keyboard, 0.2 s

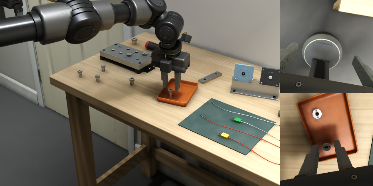R 90 618 1083, 6 99 13, 89 1 -46, 31. L -429 455 1207, 0 100 0, 71 0 -70, 110. Camera 669, -1 51 86, 100 2 0

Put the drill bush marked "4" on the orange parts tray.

R> a4 r29 s5 z39
